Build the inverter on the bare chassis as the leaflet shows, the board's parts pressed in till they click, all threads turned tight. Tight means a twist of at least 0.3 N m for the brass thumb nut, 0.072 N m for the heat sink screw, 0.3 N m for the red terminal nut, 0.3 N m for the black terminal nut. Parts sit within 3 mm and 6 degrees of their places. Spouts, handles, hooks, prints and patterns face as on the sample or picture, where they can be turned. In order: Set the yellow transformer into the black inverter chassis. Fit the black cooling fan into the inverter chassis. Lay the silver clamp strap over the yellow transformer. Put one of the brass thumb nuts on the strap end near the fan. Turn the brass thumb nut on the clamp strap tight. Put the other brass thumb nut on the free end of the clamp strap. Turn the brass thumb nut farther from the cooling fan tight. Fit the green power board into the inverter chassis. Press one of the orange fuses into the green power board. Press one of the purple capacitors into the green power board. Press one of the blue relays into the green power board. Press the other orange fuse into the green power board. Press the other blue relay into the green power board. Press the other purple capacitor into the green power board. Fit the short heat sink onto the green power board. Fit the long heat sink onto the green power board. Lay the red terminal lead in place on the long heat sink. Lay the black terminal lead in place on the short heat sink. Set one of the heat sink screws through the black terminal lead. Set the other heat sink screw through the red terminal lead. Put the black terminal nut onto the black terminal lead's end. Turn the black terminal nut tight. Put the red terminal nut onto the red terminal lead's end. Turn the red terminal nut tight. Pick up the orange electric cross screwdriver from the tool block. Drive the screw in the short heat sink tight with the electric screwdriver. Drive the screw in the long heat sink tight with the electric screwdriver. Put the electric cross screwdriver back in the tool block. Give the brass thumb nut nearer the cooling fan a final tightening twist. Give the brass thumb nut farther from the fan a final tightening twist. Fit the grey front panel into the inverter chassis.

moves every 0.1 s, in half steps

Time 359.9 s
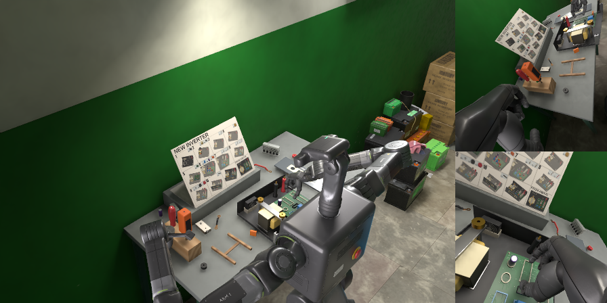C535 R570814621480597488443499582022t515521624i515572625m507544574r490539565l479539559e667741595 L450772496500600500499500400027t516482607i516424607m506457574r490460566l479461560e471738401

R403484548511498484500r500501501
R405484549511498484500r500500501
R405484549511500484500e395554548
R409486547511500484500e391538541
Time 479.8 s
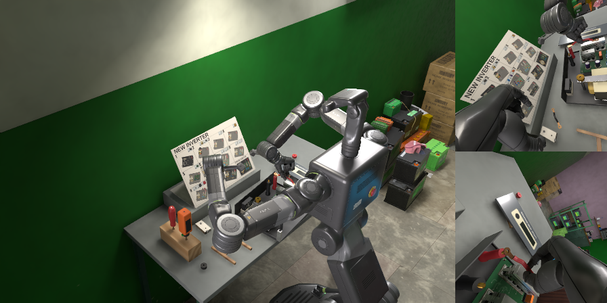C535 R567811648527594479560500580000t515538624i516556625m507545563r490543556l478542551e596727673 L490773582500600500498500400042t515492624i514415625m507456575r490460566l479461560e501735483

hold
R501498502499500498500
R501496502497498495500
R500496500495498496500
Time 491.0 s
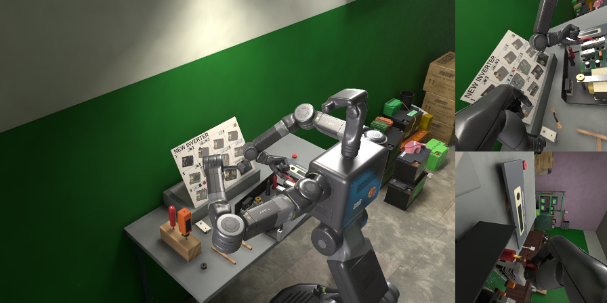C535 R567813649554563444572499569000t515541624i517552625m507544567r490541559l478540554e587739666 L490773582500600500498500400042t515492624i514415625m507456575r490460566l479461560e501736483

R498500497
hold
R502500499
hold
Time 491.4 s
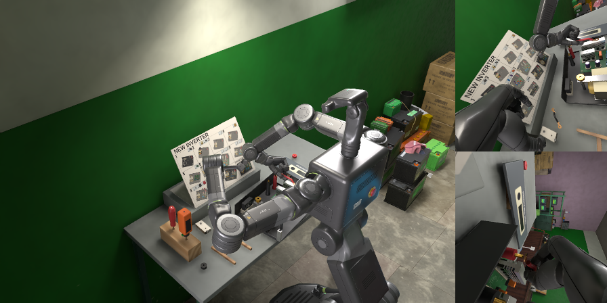C535 R567814649554563444572499569000t515541624i517552625m507544567r490541559l478540554e587739666 L490773582500600500498500400042t515492624i514415625m507456575r490460566l479461560e501736483

hold
R503500501
R503502501
R503502501
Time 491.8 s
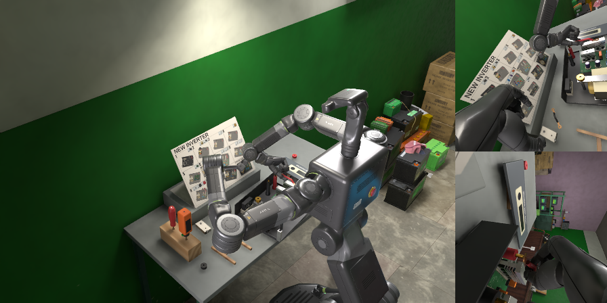C535 R567814649554563444572499569000t515541624i517552625m507544567r490541559l478540554e587740666 L490773582500600500498500400042t515492624i514415625m507456575r490460566l479461560e501736483

R503502501
hold
R504500500
hold
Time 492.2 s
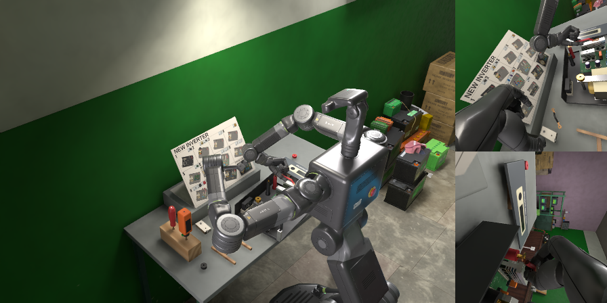C535 R567815649554563444572499569000t515541624i517552625m507544567r490541559l478540554e587740666 L490773582500600500498500400042t515492624i514415625m507456575r490460566l479461560e501736483

R503498501
hold
hold
R502500499
R502502499500502500500
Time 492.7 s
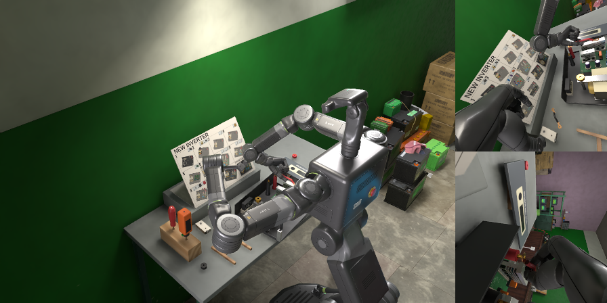C535 R567815649554563444572499569000t515541624i517552625m507544567r490541559l478540554e587740665 L490773582500600500498500400042t515492624i514415625m507456575r490460566l479461560e501736483

hold
R503500501500502500500
R503500501
R502500499
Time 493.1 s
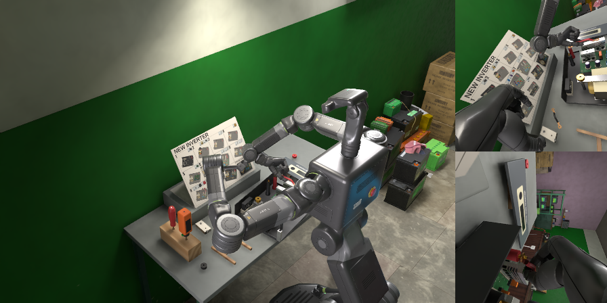C535 R567815649553563443573499568000t515541624i517552625m507544567r490541559l478540554e587741665 L490773582500600500498500400042t515492624i514415625m507456575r490460566l479461560e501736483

hold
Rt501507498i501493498m500500499
Rt501508497i501492497m500500498r499501499l500500499
Rt501509497i502490497m500501498r499501498l500501498
Rt501510497i502489496m500501498
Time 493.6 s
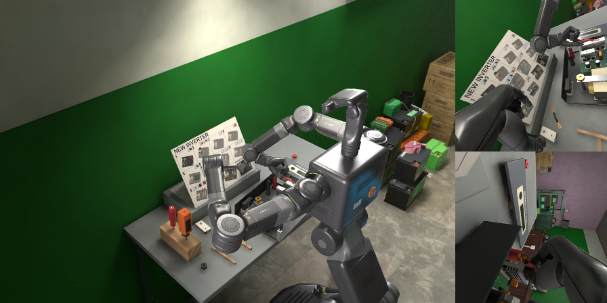C535 R567815649553563443573499568000t515541624i517552626m507544566r490542558l478541553e587741665 L490773582500600500498500400042t515492624i514415625m507456575r490460566l479461560e501736483

Rt501508497i501492497
Rt500503499i500497499m500499500r500500501l500499501
Rt500499500i500501500m500499501
Rt500499500i500502500
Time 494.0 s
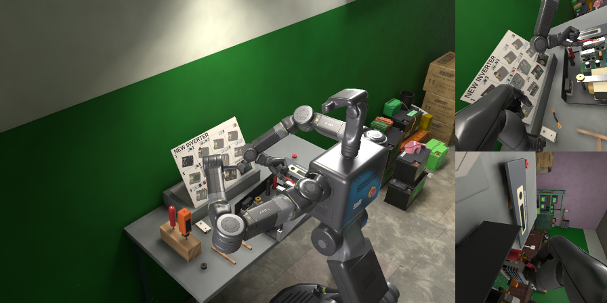C535 R566815649553563443573499568000t514540624i516552626m507544565r490542558l478541553e587741665 L490773582500600500498500400042t515492624i514415625m507456575r490460566l479461560e501736483

Rt500498500i499503500
Rt500498500
Rt500495500i499507500m500500502r500499501l501500501
Rt501492500i499511500m500500505r500500502l500500503
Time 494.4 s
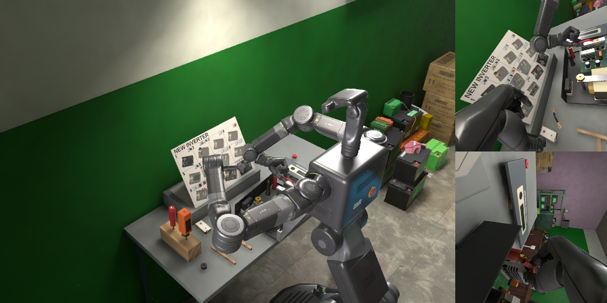C535 R566815648553563443573499568000t514538624i516554625m507544566r490542559l478540553e587741665 L490773582500600500498500400042t515492624i514415625m507456575r490460566l479461560e501736483

Rt501494500i499512500r500501503
Ri499510500m499500505r500500504l500500503
Ri499503500m499499503r500500502
Ri500498500m500500502r500500502l501500502
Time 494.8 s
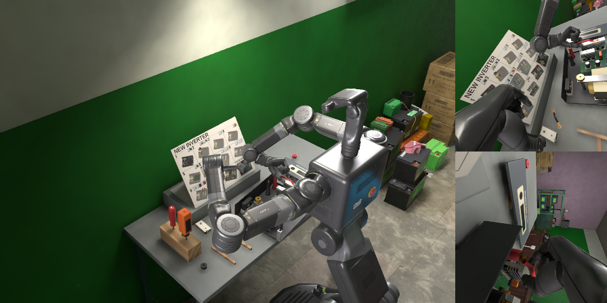C535 R566815649553563443573499568008t515532624i515566625m506544572r490542563l478540557e587741665 L490773582500600500498500400042t515492624i514415625m507456575r490460566l479461560e501736483

Ri500496500m500500502r500500502
hold
Rr500499501l500499501
Rr500499501
hold
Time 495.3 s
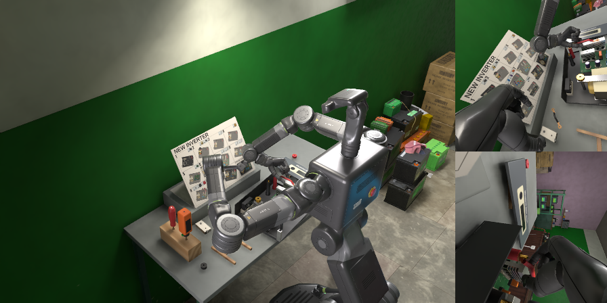C535 R566815648553563443573499568007t515531624i515562625m506543574r490541565l478539559e587741665 L490773582500600500498500400042t515492624i514415625m507456575r490460566l479461560e501736483

R503494501r500499501l501500501 L503494501t500497500i500502500
R504474500 L500478504500498500500t500492500i500508500
R504450500e505458504 L497462509498494501500t500488500i500511500
R505424504e502426496 L491478515499482503500t500489500i500512500
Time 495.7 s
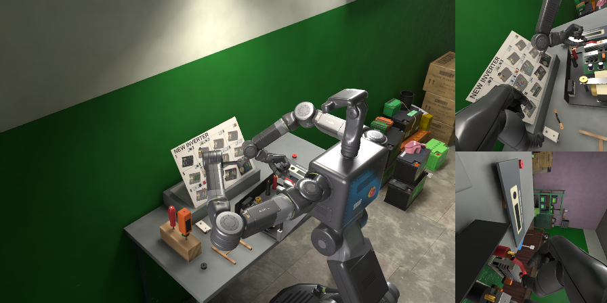C535 R567810648553563443573499568007t515531624i515562625m506543574r490540566l479539560e587737666 L489769583500600500500500400031t515485624i514422626m507456575r490460566l479461560e500735484

R510408512501496502500e508406495 L483504518498470504500t500490500i500513500
R525418539503484505500e526414507 L481520519498464504500t500491500i500506500
R542444566504476507500e543434522 L481522519498464504500t500493500i500506500
R553466582505470508500e553450530 L481522519496464505500t501491498i502513497m500500499r500500499l500500499
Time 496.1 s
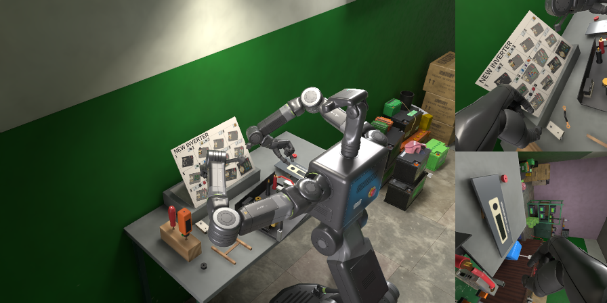C535 R573793659557567452564500577007t515531624i515562625m506543574r490540566l479539560e593719668 L484773588498600498527498404013t515473624i515433626m507456575r490460566l479461560e497733488

R556478590506466510500e557454530 L482518521496462505500t500501500i500502500m499500500r499500500l501500500
R557488589506466510500e561458528 L481520519496462505500t501497499i501504499r499500500
R556488588506466510500 L480520517498464504500t500501501i500495501r500500501
R555486579508464512500 L480522517498464504500i500497501
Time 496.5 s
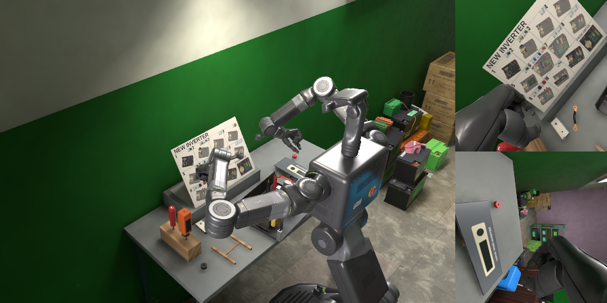C535 R585791679562573471543501590007t515531624i515562625m506543574r490540566l479539560e607710675 L479778592497600494553497415009t515471624i516437625m506456575r490460566l479461560e494731494

R552486566506464513500 L483520518496464505500
R550486556504464514500 L483520518496462505500i499498500
R549486547503466512500e583480523 L481520519496462505500
R546486539503466512500e589492524 L480520517496464505500
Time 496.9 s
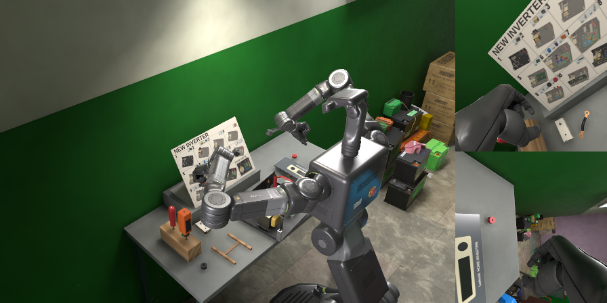C535 R594789690560579487521501598007t515531624i515562625m506543574r490540566l479539560e624704680 L475782595496599490572496430011t515471624i515435625m506456575r490460566l479461560e490730503

R546486535501466513500e599504525 L480520517496464505500
R546486530501466513500e612520526 L483520518498464504500
R543488530501466513500e615534524 L483520518498464504500
R532488524500466514500e606534513 L481520519496464505500
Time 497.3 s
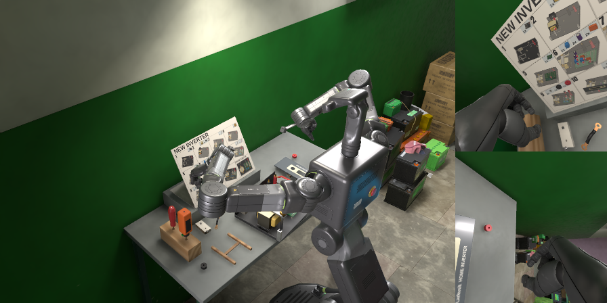C535 R603786699552585504492501600007t515531624i515562625m506543574r490540566l479539560e647707685 L470787599496599487589497455011t515471624i515435625m506456575r490460566l479461560e487729514

R519486519499464513500e597538507 L479522518496464505500
R508486512498464511500e588542503 L479522516496466505500
R501486509496466512500e578548500 L481518515498470504500
R500486507496466512500e575548495 L486514511498476504500
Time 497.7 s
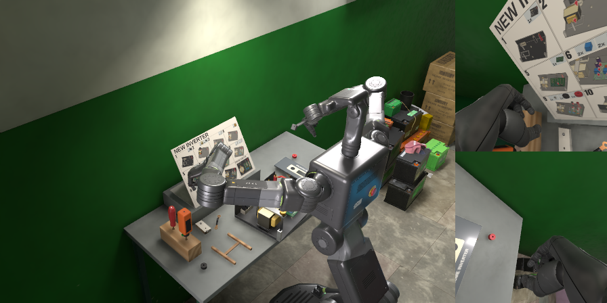C535 R604784702541590514466501594007t515531624i515562625m506543574r490540566l479539560e666716685 L466792603497599483598499478011t515471624i515435625m506456575r490460566l479461560e485730526

R500486507496466512500 L491512508499482503500
R500486504494466513500 L495506503
R500486500494464513500e568542480
R500486496493464512500 L501498497500500500500
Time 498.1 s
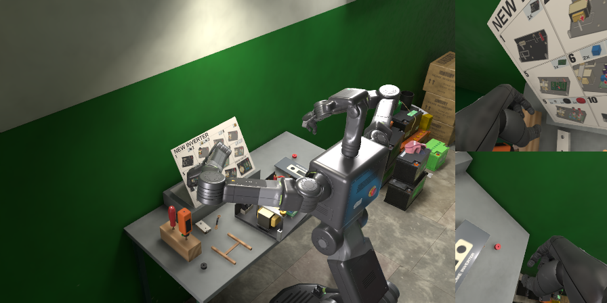C535 R604781703529594520442501582007t515531624i515562625m506543574r490540566l479539560e681725682 L465794604497598483599500484011t515471624i515435625m506456575r490460566l479461560e485730530

R500488493492466510500
R498486489490466511500
R500486486490466511500
R502486485489466509500
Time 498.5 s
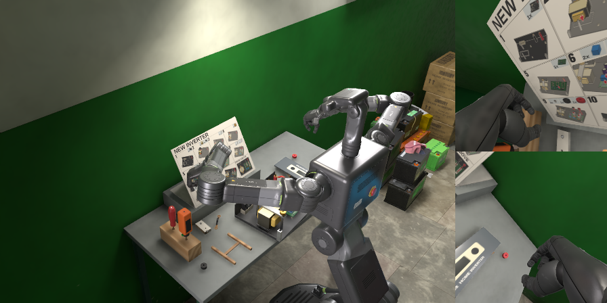C535 R603779701516597519423501564007t515531624i515562625m506543574r490540566l479539560e692731677 L465794604497598483599500484011t515471624i515435625m506456575r490460566l479461560e485730530

R503486486488466508500
R506486491490466506500
R510488494490464506500
R515488497487464506500
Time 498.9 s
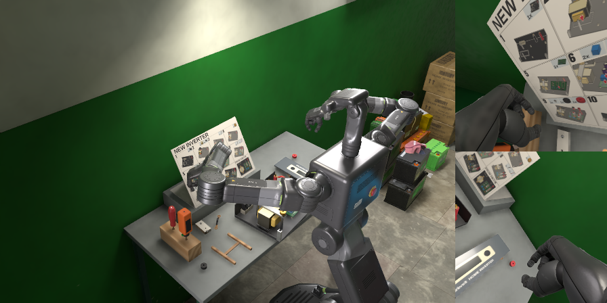C535 R604776699507599514409501542007t515531624i515562625m506543574r490540566l479539560e699736672 L465794604497598483599500484011t515471624i515435625m506456575r490460566l479461560e485730530

R519488504486466504500
R523486507488466503500
R524486508488464503500
R523488509488466503500 L499498498
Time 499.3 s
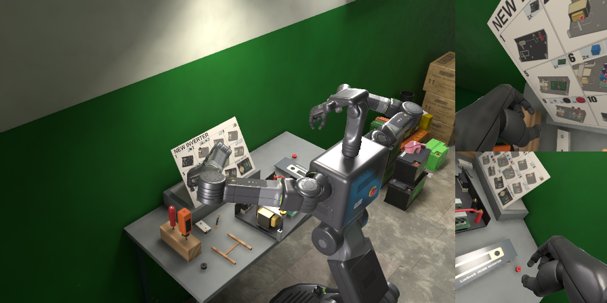C535 R609774701502600505402501517007t515531624i515562625m506543574r490540566l479539560e703739669 L465794604497598483599500484011t515471624i515435625m506456575r490460566l479461560e485730530

R523490509489470502500
R518492505492476503500
R511494502495482503500
R504496500497490502500
